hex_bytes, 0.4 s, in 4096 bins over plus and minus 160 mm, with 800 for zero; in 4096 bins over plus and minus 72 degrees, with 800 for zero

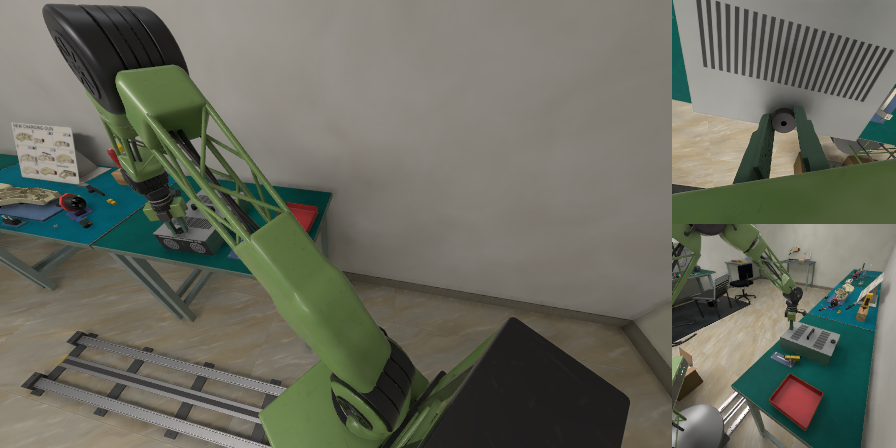R -588 601 613, 0 100 0, 96 0 29, 27. Camera 693, 0 67 74, 100 0 0

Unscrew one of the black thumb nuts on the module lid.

7FF8087FE8037F76E5999
